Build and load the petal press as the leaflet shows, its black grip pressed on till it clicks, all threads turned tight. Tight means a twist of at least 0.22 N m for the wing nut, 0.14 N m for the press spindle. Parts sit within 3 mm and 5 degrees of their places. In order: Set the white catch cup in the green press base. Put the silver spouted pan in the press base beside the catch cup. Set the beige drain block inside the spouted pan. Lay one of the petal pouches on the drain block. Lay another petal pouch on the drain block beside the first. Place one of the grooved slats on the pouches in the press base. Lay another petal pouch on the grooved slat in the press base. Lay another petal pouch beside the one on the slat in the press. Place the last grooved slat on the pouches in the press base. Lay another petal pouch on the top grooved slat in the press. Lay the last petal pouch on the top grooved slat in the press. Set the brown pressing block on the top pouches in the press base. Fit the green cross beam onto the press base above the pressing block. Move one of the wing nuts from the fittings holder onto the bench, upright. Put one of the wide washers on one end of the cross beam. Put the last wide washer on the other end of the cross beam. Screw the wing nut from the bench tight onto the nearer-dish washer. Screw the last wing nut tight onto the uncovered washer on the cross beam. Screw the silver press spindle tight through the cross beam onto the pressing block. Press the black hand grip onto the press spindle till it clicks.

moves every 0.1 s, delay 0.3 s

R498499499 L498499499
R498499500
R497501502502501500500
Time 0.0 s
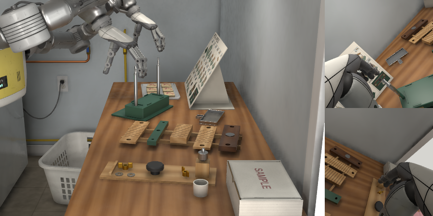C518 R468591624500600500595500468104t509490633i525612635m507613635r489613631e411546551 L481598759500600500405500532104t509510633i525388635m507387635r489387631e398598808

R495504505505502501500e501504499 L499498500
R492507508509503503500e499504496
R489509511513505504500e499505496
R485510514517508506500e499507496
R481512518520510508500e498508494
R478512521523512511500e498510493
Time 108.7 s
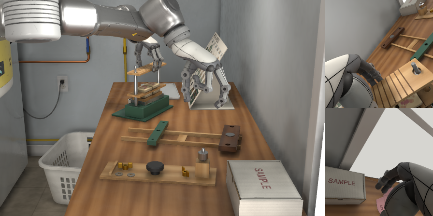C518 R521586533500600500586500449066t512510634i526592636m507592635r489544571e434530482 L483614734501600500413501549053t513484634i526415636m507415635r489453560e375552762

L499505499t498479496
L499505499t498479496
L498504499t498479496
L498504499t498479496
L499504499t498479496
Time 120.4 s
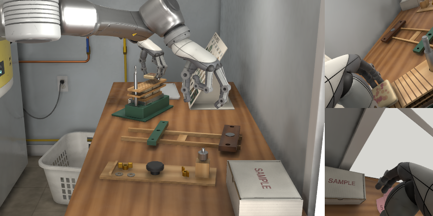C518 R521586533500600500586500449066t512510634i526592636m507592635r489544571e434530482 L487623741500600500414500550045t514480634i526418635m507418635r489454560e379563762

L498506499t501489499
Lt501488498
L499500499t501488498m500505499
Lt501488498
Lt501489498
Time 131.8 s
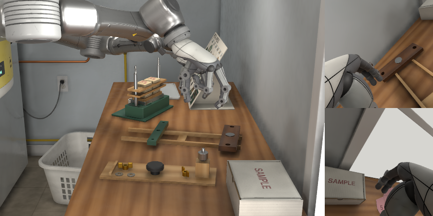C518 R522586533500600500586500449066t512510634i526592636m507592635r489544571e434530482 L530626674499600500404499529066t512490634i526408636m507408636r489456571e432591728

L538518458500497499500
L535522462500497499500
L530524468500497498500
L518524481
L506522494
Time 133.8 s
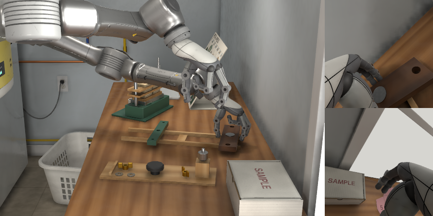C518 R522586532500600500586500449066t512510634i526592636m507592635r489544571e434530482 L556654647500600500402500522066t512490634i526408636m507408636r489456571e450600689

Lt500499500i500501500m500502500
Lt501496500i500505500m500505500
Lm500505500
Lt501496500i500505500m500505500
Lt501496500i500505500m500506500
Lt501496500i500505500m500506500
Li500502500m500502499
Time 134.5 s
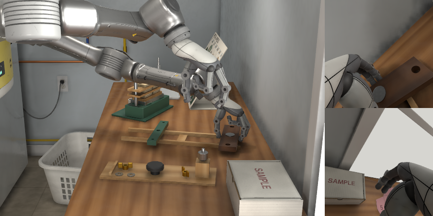C518 R522586532500600500586500449066t512510634i526592636m507592635r489544571e434530482 L556654647500600500402500521059t512487634i526412636m507412636r489456571e450600689

Lt501485498i499505499m500506498r500500498
Lt502475496i499510498m499510497r500500497
Lt502473495i499512498m499512497r500500497
L499497500t502473495i499514498m499515496r500500497e503495498
L499493500t502473495r500500497
L498486502t502473495r500500497
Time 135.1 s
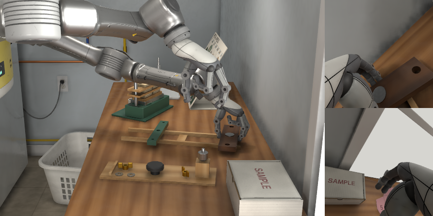C518 R522586532500600500586500449066t512510634i526592636m507592635r489544571e434530482 L556654647500600500402500521053t513484634i526416635m507415635r489456569e450600689

L494478506t502472495r500499497
L488471513500501500500t502472495r500499497
L478467526500502500500t502472495r500499497
L469466538500503500500t502472495
L463467546499503501500t502472495r500499498
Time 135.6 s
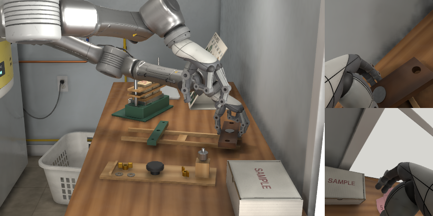C518 R522587532500600500586500449066t512510634i526592636m507592635r489544571e434530482 L555648648500600500402500522052t513485634i526416635m507416635r489455564e449597695

L461469547499504501500t502472495m500514497
L460470547500505501500t502472495r500499499e470485552
L460471547500505501500t501472494e469481550
L460471547500505501500t501472494m499514496
L459471547500505501500t501472494
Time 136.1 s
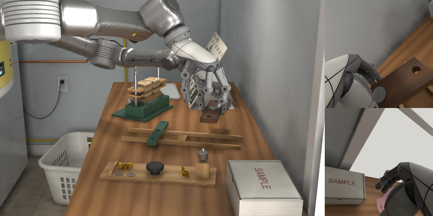C518 R521586533500600500586500449066t512510634i526592636m507592635r489544571e434530482 L539632668501600500404501527052t513485634i526416635m507416636r489454560e436594722

L459471547500505501500t501473494
L459471547500505501500t501473494
L460472546500506501500t501473495
L460471546500506501500t501472495
L459471546500505501500t501472495
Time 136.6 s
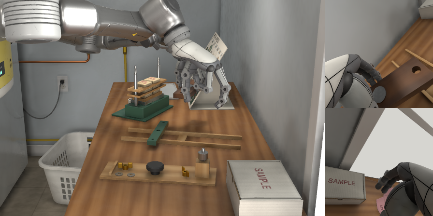C518 R521586533500600500586500449066t512510634i526592636m507592635r489544571e434530482 L519618691501600500406501535052t513485634i526416635m507416636r489454560e416582745

L459471547500505501500t501472495
L459472547500505501500t501472494
L459474547499505501500t501472494
L461478545500505501500t501472494
L465483540500505501500t501472495
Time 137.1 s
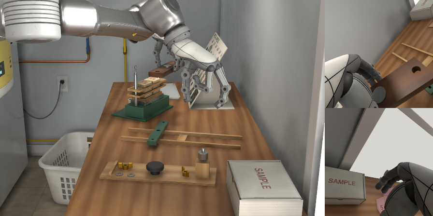C518 R521586533500600500586500449066t512510634i526592636m507592635r489544571e434530482 L500606712501600501410501543052t513485634i526416635m507416636r489454560e396567757

L476496526t501473495
L488508513t501472495
L496509504t501472494
Lt501472494
Lt501472494
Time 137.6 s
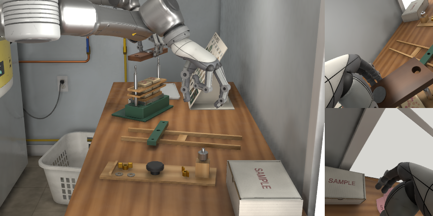C518 R521586533500600500586500449066t512510634i526592636m507592635r489544571e434530482 L483599733500600500414500550052t513485634i526416635m507416635r489454560e375545762

L497498499t501472495
Lt501472495
Lt501472495
L499500499t501472494
L499502499t501472494
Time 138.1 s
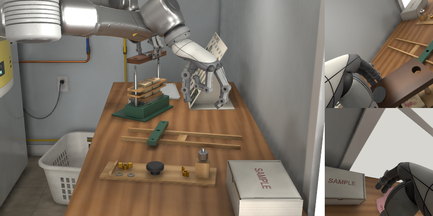C518 R521586533500600500586500449066t512510634i526592636m507592635r489544571e434530482 L482601734500600500413500550052t513485634i526416635m507416636r489454560e375545762

L498507498500501499500t501472494
L498511498t501472494
L498514499t500473495
L498514500t500473495
L498511499t500473494
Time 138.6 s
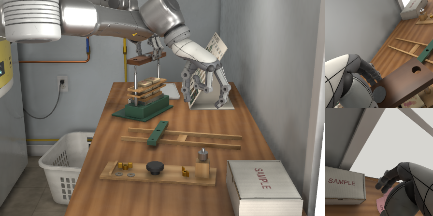C518 R522586533500600500586500449066t512510634i526592636m507592635r489544571e434530482 L483603734500600500414500550052t513485634i526416635m507416636r489454560e375546762

L498507499t500472494
Lt500472494
Lt500472495
Lt500472495
Lt500472494
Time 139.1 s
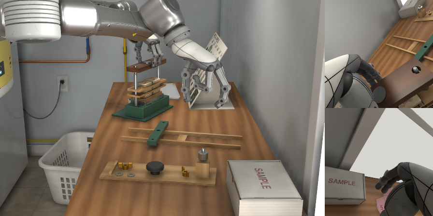C518 R522586533500600500586500449066t512510634i526592636m507592635r489544571e434530482 L482610734500600500414500551052t513485634i526416635m507416636r489454560e375550762

Lt500472494
L499499499t500472494
L499500499501499501500t500472494
L499502499t500472494
L499504499500500500500t500473495
L498505499t500473495
L498504499t500472494
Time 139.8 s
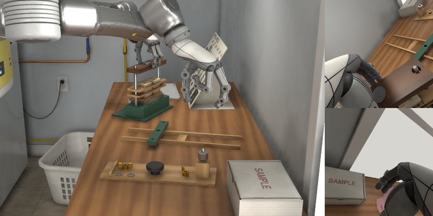C518 R521586533500600500586500449066t512510634i526592636m507592635r489544571e434530482 L482610734500600501413499550052t513485634i526416635m507416636r489454560e375551762

L498504499t500472494
L499504499t500472494
L499504499t500472494
L498504499t500473495
L498504499t500473495
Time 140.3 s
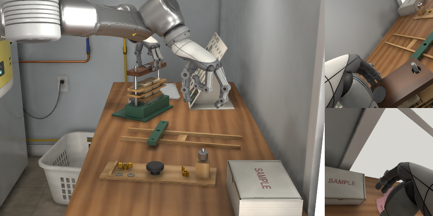C518 R521586533500600500586500449066t512510634i526592636m507592635r489544571e434530482 L482614734500600500414500550052t513485634i526416635m507416636r489454560e375553762

L498504499t500472494
L499504499t500472494
L499505499t500472494
L499505499t499473494
L498504499t499473494
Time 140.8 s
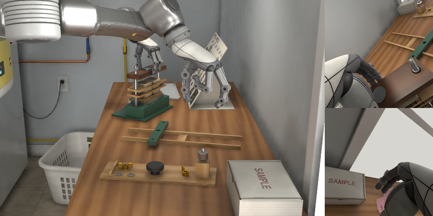C518 R521586533500600500586500449066t512510634i526592636m507592635r489544571e434530482 L482616734500600500414500550052t513485634i526416635m507416636r489454560e375555762

L498504499t499472495m500513497
L498504499t499472495
L499504499t499472495
L499504499t499473494
L499504499t499473494
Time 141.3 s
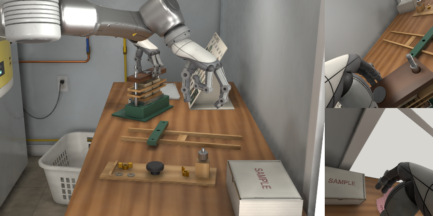C518 R521586533500600500586500449066t512510634i526592636m507592635r489544571e434530482 L482620734500600500414500550052t513485634i526416635m507416636r489454560e376557762

L499504499t499472494
L498504499t499473494
L498502499t499473494
Lt499473494
Lt499473494
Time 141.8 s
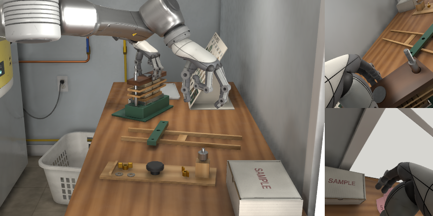C518 R521586533500600500586500449066t512510634i526592636m507592635r489544571e434530482 L483623734500600500414500550052t513484634i526416635m507416636r489454560e376559762

L499500499t499473495
Lt499474495
Lt499487499i499506500m500506499
L499499499t500500499i500499500m500500501
Lt500501500m500499500
Li500499500
L498495500i500499500m500499499
L498488499t500501500i500498500m500498500
L500481496t499504500i500495500m500494500r500501501
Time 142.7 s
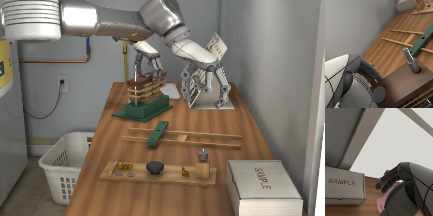C518 R522586533500600500586500449066t512510634i526592636m507592635r489544571e434530482 L483623733500600500414500550056t512487634i526415636m508415636r489454560e376560762

L503475491500499500500i500495500m500494500r500502505e506490500
L510478476500497500500t500502500m499496500r500503507
L518487458500495500500r500502507
L524498444500494500500r500500506
L528503440500494500500r500500504
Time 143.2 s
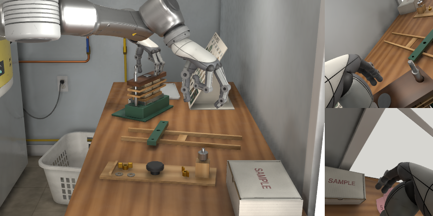C518 R521586533500600500586500449066t512510634i526592636m507592635r489544571e434530482 L484616731500600500413500549065t512490634i526409636m508408636r489455563e376556762

L527508438500494499500
L524511437500494499500
L518515437500493499500
L513518437500493499500
L503523438500492499500
